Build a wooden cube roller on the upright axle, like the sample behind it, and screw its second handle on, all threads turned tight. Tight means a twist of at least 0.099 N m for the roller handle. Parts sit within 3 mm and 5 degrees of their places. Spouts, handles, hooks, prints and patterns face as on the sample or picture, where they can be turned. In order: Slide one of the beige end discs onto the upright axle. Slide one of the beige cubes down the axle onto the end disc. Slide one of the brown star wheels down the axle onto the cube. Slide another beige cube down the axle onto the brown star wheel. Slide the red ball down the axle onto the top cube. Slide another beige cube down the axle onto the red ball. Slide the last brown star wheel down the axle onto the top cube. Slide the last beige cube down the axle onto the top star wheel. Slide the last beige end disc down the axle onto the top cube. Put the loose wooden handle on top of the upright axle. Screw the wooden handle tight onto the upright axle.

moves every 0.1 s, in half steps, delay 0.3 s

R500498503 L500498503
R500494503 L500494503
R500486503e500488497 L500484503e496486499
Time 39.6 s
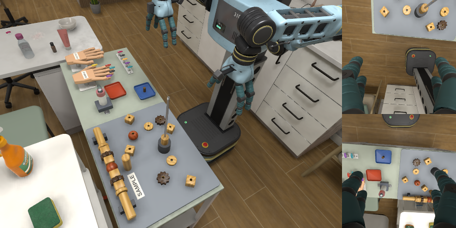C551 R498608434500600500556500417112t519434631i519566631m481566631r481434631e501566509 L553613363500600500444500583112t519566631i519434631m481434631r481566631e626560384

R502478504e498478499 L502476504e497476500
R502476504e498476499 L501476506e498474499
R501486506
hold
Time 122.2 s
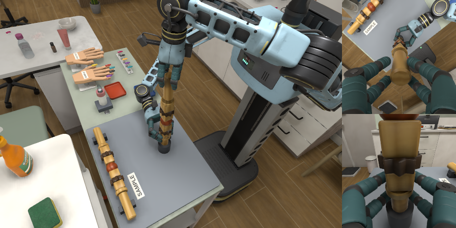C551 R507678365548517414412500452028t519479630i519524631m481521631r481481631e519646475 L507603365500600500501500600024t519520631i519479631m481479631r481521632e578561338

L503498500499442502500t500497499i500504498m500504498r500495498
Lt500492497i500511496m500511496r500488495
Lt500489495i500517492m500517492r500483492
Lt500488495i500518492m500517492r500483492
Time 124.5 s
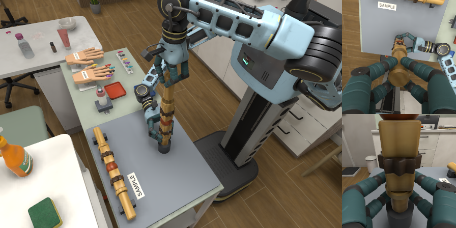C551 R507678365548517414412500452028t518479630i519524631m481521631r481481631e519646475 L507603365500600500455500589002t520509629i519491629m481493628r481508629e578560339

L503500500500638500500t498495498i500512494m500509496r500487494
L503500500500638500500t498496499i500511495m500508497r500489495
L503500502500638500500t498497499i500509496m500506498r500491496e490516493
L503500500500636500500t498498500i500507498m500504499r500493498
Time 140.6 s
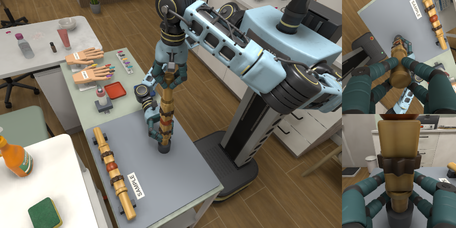C551 R507678365548517414412500452028t519478630i519523631m481521630r481481631e519646475 L506604365500600500401500486005t519512630i519490629m481489630r481514630e571575333

L503498500502360501500t500504501i500493501m500494500r500503501
L504498501500360500500i500497501m500498500e505486506
Rt500529488i499454466m499455467r499543471 L503500502500360500500
L502500501500360500500r500499500
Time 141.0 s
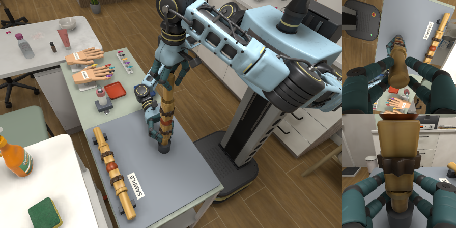C551 R507678365548517414412500452028t518478630i519523631m481521630r481481631e519646475 L507604365500600500442500418021t519519630i519481630m481480631r481521631e572573333

L502500501502360501500e504488505
L503498500502360501500
Ri499454467m499455468r499543471 L504498501502360501500
L504498501500360500500e505488506
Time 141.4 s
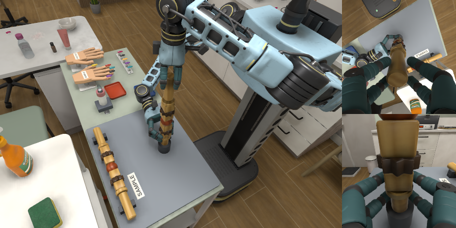C551 R507678365548517414412500452028t518477631i519522630m481521630r481481631e519646475 L506604365500600499521499402024t519520631i519480631m481479631r481521631e573571334

L503498500500362500500
L503500500500362500500
L503500500502360501500e505486506
L504500501502360501500
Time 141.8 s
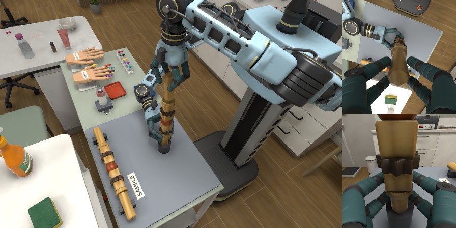C551 R507678365548517414412500452028t518477631i519522630m481521630r481481631e519646475 L507604365500600500591500458024t519520631i519480631m481480631r481521631e574569334

L504498501500360500500
L504498501500360500500e505484511
L503498500499360502500
L503498500499360502500
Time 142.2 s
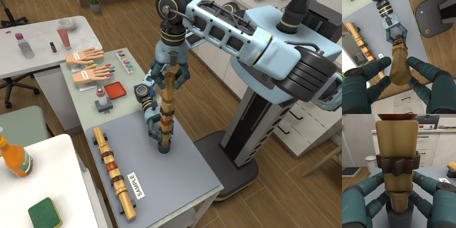C551 R507678365548517414412500452028t518477631i519522630m481521630r481481631e519646475 L507604365500600500596500528024t519520631i519480631m481480631r481521631e575566335

L503498500500360503500e506486509
L503498500502360501500
L504498501502360501500e507482515
L503500502500360500500t500496500i500505500m500504500r500495500
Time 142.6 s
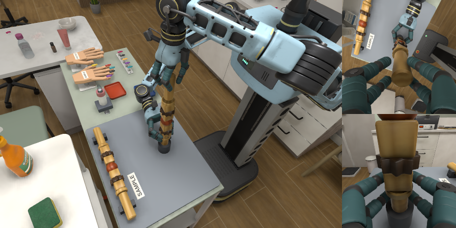C551 R507678365548517414412500452028t518477631i519522630m481521630r481481631e519646475 L507604365500600499545500589024t519520631i519480631m481480631r481521631e577563337

L503500502500360500500r500500501
L502498501500368500500t500496500r500501500e505486518
L503498500500406500500t500495500i500505500m500504500
Li500504500m500504500
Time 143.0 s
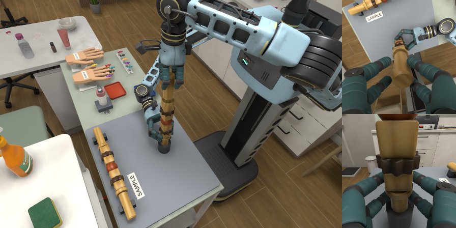C551 R507678365548517414412500452028t518477631i519522630m481521630r481481631e519646475 L507604365500600500464500593020t519518631i519482631m481481631r481518631e578561339

Rt500530486i499455468m499455468r499544470 L504500501499484502500t500496500
Lt499500500i500501500m500501500r500498500
Lt500496498i500507497m500507497r500491497
Rt500530487i499454468m499455468r499543471 L503498500t500492496i500514493m500514494r500484494
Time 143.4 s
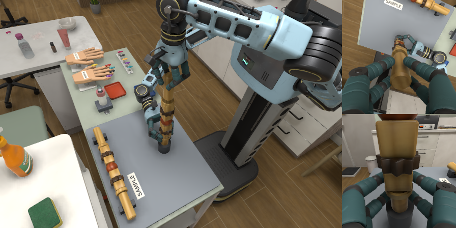C551 R507678365548517414412500452028t518477631i519522630m481521630r481481631e519646475 L507604365500600500423500564010t519513631i519487631m481485631r481520631e579559340

L503498500500524500500t500490495i500516492m500516492r500482493
L503498500500568500500t500496498i500506497m500510496r500490496
L503498500500610500500t500498499i500503499m500508497r500491497
L503498500500632500500i500504499m500509497e490518490
